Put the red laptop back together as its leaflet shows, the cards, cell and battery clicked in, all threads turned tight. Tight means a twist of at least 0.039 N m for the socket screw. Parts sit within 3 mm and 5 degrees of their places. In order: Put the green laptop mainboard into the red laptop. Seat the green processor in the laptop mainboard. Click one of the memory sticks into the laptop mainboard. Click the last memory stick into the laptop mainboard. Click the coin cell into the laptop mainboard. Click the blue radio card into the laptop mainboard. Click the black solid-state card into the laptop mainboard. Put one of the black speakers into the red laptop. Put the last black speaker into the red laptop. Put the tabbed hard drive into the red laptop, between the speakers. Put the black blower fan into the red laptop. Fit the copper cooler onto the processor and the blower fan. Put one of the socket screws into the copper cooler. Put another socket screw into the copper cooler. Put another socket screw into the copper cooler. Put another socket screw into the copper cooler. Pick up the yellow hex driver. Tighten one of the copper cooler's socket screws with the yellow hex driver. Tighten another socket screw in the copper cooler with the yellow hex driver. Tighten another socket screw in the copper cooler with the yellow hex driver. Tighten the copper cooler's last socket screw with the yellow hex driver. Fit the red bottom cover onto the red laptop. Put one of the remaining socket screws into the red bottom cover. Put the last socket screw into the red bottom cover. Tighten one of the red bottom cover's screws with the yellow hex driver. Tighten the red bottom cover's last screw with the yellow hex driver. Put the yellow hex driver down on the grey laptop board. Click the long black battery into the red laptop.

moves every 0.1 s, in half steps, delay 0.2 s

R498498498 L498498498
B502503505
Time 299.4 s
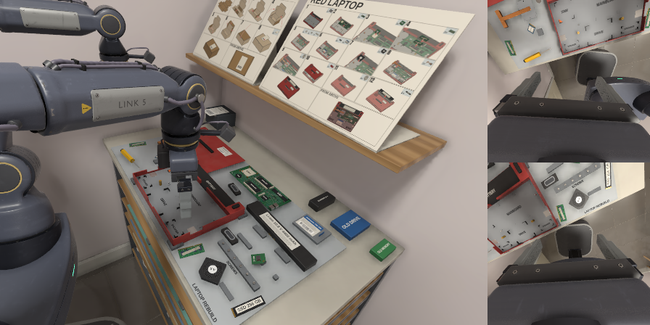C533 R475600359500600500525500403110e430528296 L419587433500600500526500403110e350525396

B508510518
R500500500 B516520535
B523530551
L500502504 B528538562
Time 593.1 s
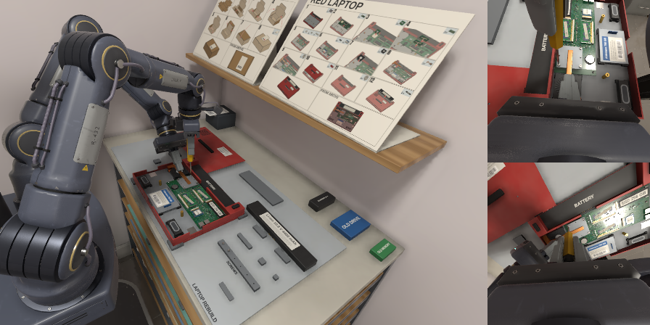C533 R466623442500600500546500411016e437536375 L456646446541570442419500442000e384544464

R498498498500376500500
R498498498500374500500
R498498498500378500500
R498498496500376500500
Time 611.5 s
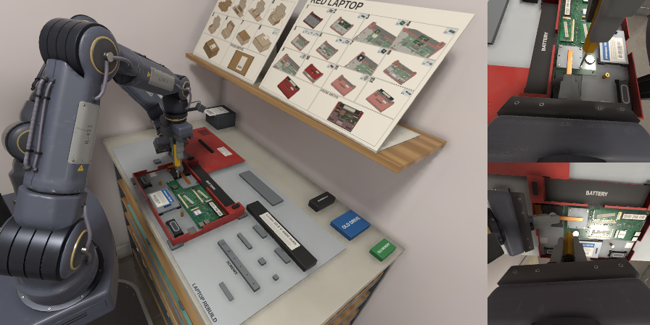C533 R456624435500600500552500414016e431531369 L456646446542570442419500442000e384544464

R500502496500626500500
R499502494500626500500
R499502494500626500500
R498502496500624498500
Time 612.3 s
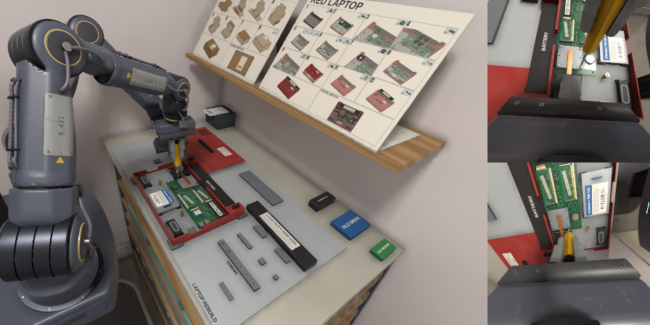C533 R456624435499600500405499468016e413536376 L456646446541570442419500442000e384544464

R498502496500616498500
R498500498498578500500
R500498498498528500500
R500496496500482500500
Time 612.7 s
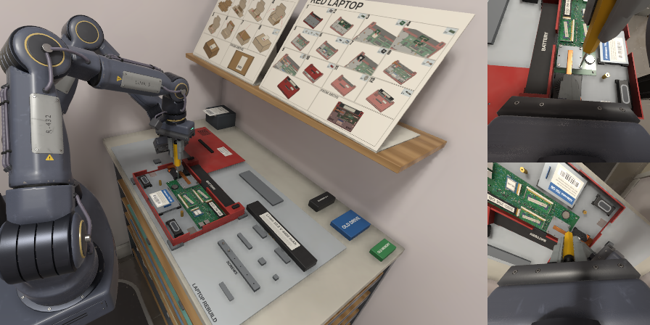C533 R455624435500600501409500542016e405540380 L456646446542570442419500442000e384544464

R500492496500450500500
R502492496500418500500
R502494498498392500500
R502496498500380500500e539480483
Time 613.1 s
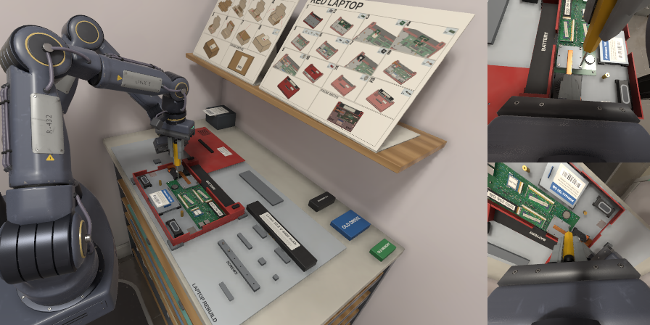C533 R456624435500600500401500511016e408538378 L456646446541570442419500442000e384544464

R500496500500378500500
R500498498500374500500
R500498500500376500500
R502500500500378500500
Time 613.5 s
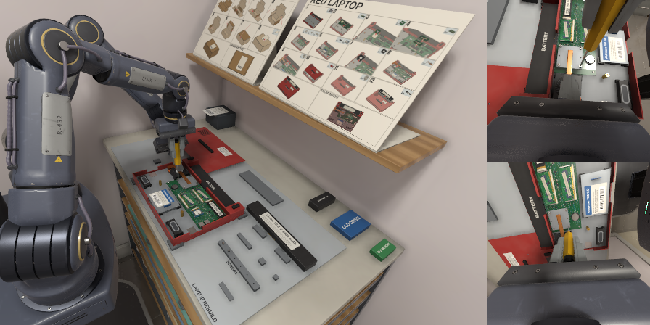C533 R456623435500600500428500430016e416534374 L456646446541570442419500442000e384544464

R500498500500376500500
R500498498500378500500
R500498498500378500500
R498500500500378500500e537498489
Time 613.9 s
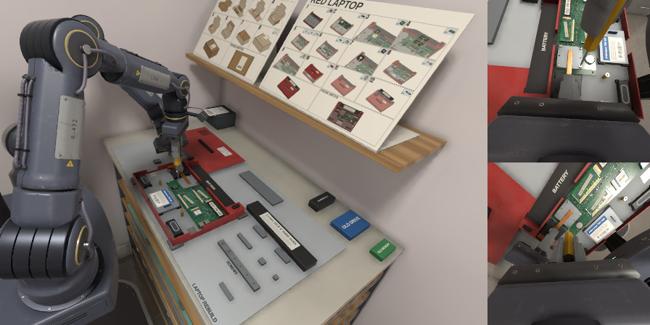C533 R456623435501600500509500400016e426532370 L456646446541570442419500442000e384544464

R498498500500376500500
R498498498500374500500
R498498498500374500500
R498498498500374500500
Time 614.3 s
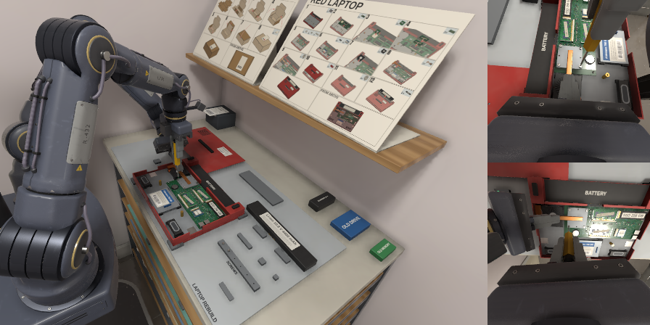C533 R456623436500600500583500444016e434531367 L456646446541570442419500442000e384544464

R498500498498378500500
R498500498500376500500
R498498498500374500500e529504492
R498498496500376500500
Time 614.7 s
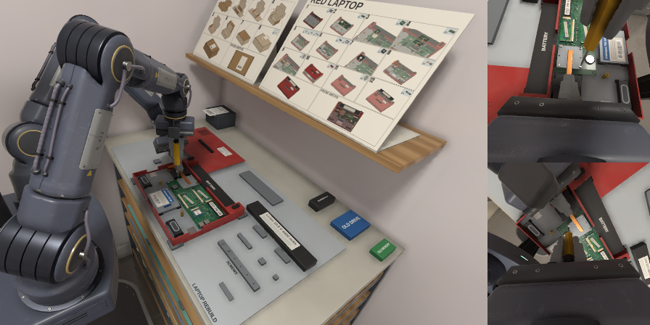C533 R456623436500600500595500530016e443532365 L456646446541570442419500442000e384544464

R498498496500376498500
R500500496500378500500
R500498496500376500500
R500500496500374500500
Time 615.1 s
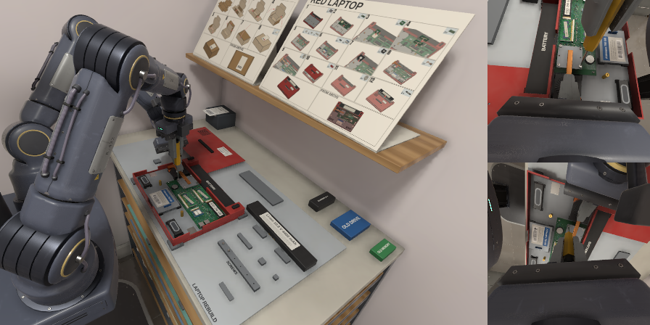C533 R455623435500600500537500593016e449533363 L456646446541570442419500442000e384544464

R498498496500376500500
R500498496500376500500
R500498496500376500500
R500502496500374500500
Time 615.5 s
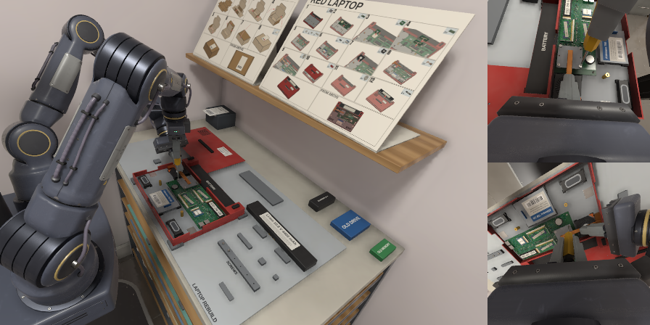C533 R455623435500600500451500587016e457536362 L456646446541570442419500442000e384544464

R500502496500382500500e526514496
R502506498500426500500
R500508498502470500500
hold
